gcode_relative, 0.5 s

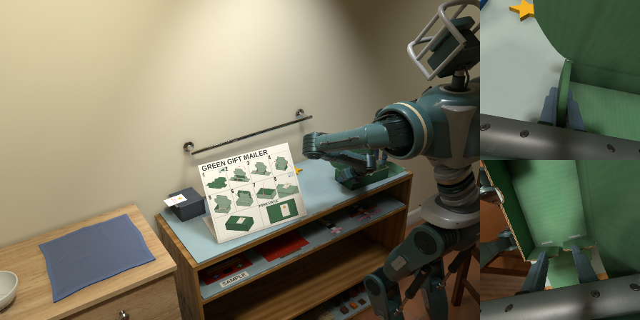R 418 -118 838, -1 2 -100, 100 -8 -1, 38. L 447 81 792, 73 -2 -69, -7 -100 -4, 10. Base. Camera -778 1233 1765, 79 -42 -46, -50 -86 -7

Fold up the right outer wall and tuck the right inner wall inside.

T1 G91 G1 X-22.4 Y-54.1 Z13.1 A1.0 B3.2 C-35.0 S28.2
T2 G91 G1 X-1.5 Y-0.6 Z1.9 A-2.3 B1.7 C-0.1 S8.5
M100 (base) 0.1 -0.2 0.0
